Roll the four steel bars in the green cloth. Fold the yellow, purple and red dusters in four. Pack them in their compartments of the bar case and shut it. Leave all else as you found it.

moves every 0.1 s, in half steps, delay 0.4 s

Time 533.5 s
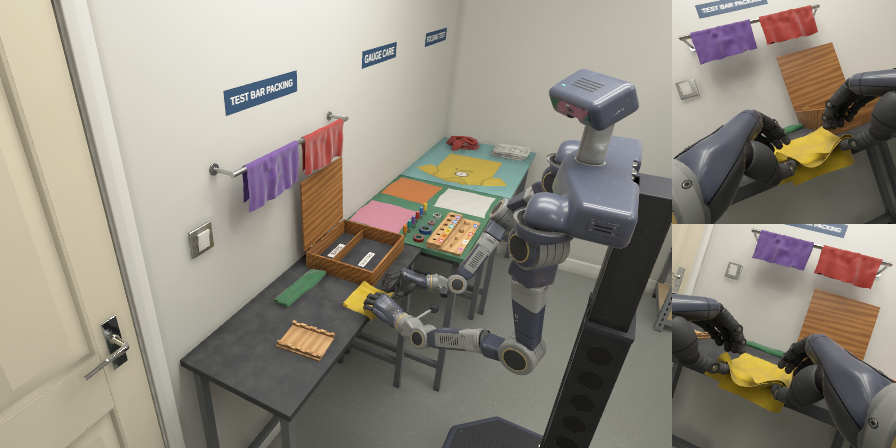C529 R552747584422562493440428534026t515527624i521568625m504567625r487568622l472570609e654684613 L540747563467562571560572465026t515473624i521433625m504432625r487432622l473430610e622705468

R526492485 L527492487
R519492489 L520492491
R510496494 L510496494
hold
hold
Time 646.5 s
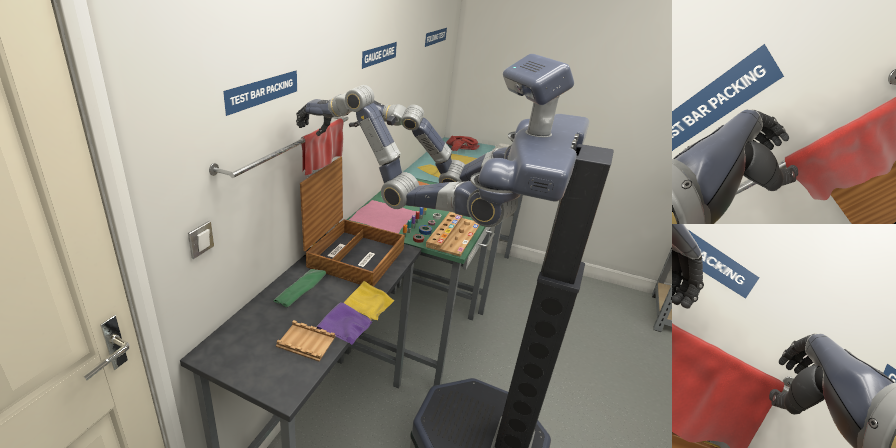C529 R513616671423557528450418529041t515519624i521575625m504575626r487575622l473577609e616667662 L483612626468588534577545456041t514481624i521425625m504425625r487425622l473423609e554644574

hold
hold
hold
hold
R502498499
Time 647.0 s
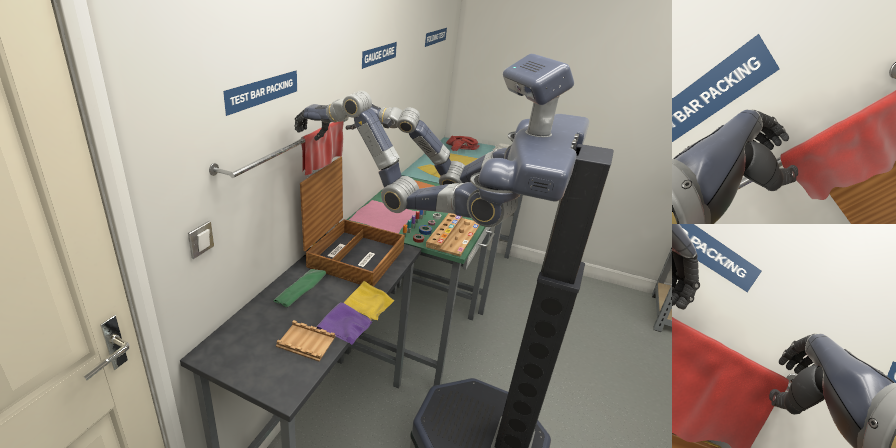C529 R511618672423557528450418529041t515519624i521575625m504575626r487575622l473577609e616668661 L482616627468588534577546455041t514481624i521425625m504425625r487425622l473423609e554647574

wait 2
R502498499 L503500498
R500500500 L504502502
R499502503t500501500m500499499l500499500 L503504505
R498504504 L502506503t501495500i500502500m500501500
R495504503 L501508502t501500500i500499500m501500500
R494504501t500501500r500498500l500499500 L498508501t501496500i500502500m500501500r500502500l500502500
R494504501t500505499i500497500m500499500l500499500 L497510499t500501500i500499500m501500500
R495506503t500501500i499500500m500501500 L497510499t500496500i500502500m500501500
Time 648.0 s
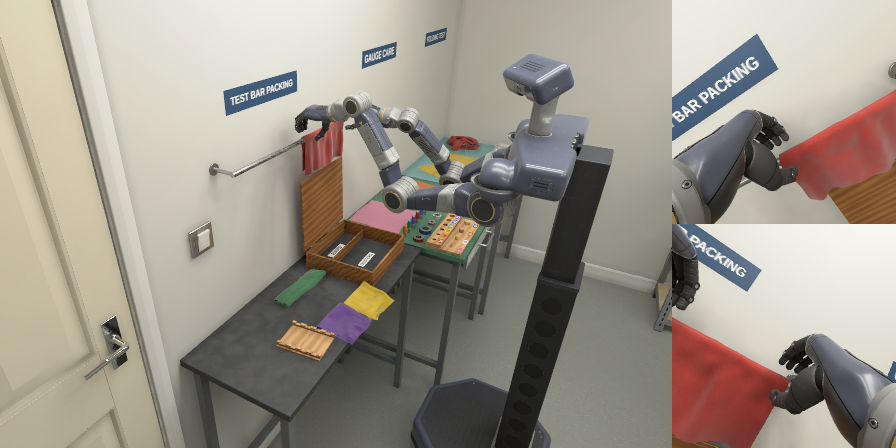C529 R511618672423557528450418529041t515519624i521575625m504575625r487575622l472577609e616668661 L482616627468588534577546455041t514481624i521425625m504425625r487425622l473423609e554647574

R495506503t500504500i500498500m500499500r500497500l500497500 L498508501t500501500i500499500m500500501r500502500l500502500
R495504503t500498500i499500500m500501500 L498508501t500497500i500502500m500501500
R496504500t500503500i500497500m500499500r500496500l500496500 L498508501t500500501m500502500r500503500
R497502499t500501500i500498500m500498500r500498500 L499504498t500498501i500504501m500505500r500503500l499503500
Rt500503500i500496500m500496500 Lt500501500i500499500m500501500
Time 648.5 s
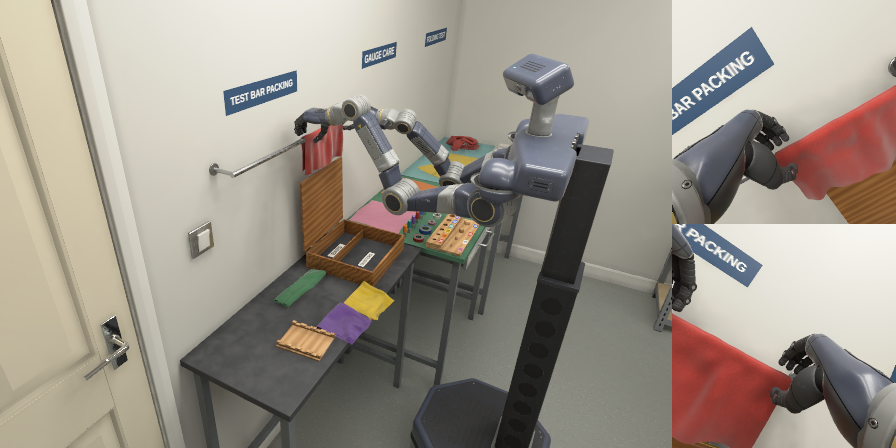C529 R509620674423557528450418529036t515522624i521573625m504574625r487574622l472576609e616668661 L481619628468588534577546455037t515478624i521426625m504426625r487427622l473425609e555649574

Lt500495499i500502500m500502500l500502500
Ri500499500m500501500r500498500l500498500 Lt500497500i500504500m500503500r500502500l500502500
Rt500506499i500497499m500499500 Lt500497500i500503500m500502500l500502500
Rt500499500i501500500r500497500l500498500 Lt500494499i500504499m500502499r500505500l500505500
Rt500502500i500499500m500499500r500497500l500497500 Lt500499500i500501500m500501500
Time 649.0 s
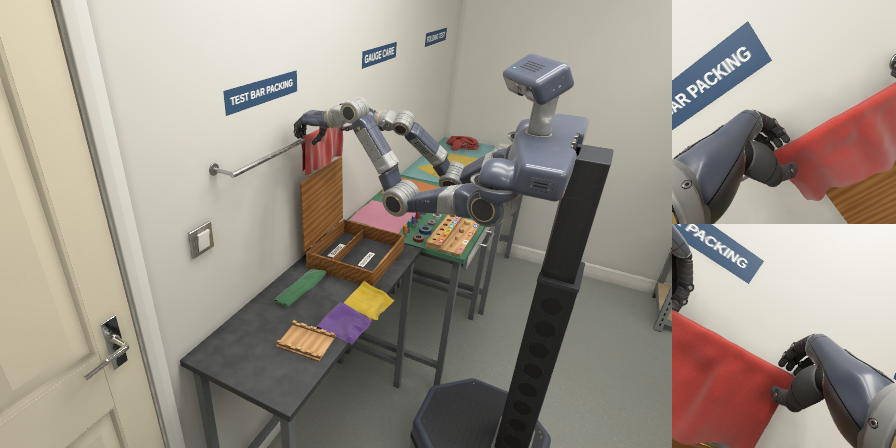C529 R507621675423557528450418529032t515524624i521571625m504572625r487570622l472571609e616669661 L480621629468588534577545455032t515476625i521429626m504429626r487430622l472428609e555650573

Rt500499501m500499501r500500499l501500500 Lt500496499i500503499m500502499r500504500l500504500
Ri499500500m500500501r500499500l500498500 Lt500501500i500499500m500500501r500502499l500501500
Rt500505499i500498500m500498500r500498500l500498500 Lt500503500i500500501m500501500r500498499l500497500
Rt500501500i500501501m500499500r500498500l500498500 Li500500501r500497499
Rt500505499i500498500m500498499r500498500l500498500
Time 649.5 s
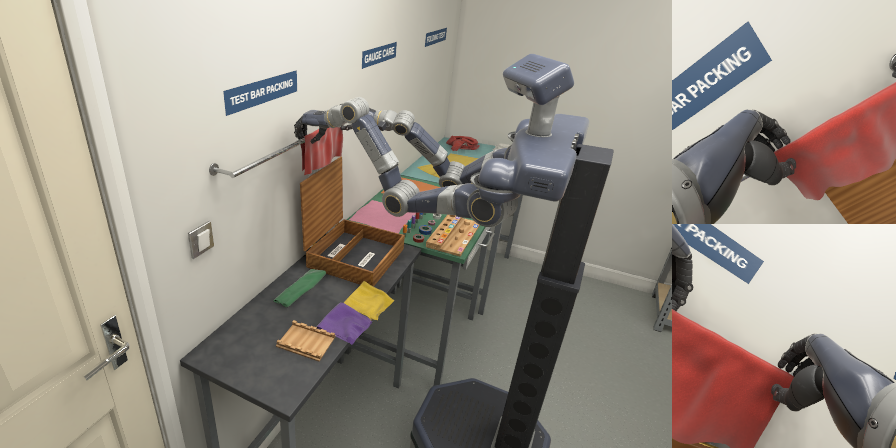C529 R507621675423557528450418529028t515526624i521568625m504570625r487566622l472569609e616669661 L480621629468588534577546455023t515470624i521433625m504432625r487434622l472433609e555650573

Rt501507498i500496499m500497499r500498500 Lt500501501
Rt501506499l500498500
Rt500503500i500498500
Rt500499500
Rt499498500l500499500
